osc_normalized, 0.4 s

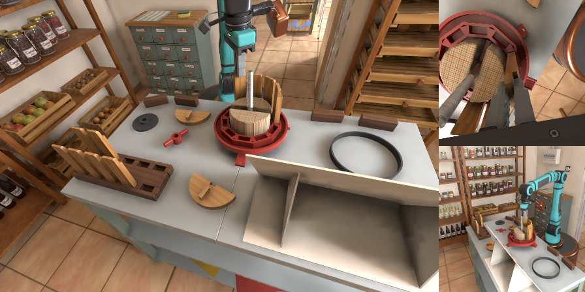R 608 -34 195, 0 0 -100, -98 -20 0, 8. Camera 1179 -123 508, -68 0 -74, 11 99 -10

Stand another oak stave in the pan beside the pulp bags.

[-0.003, 0.000, -0.119, 0.000, 0.000, 0.000, 1.00]
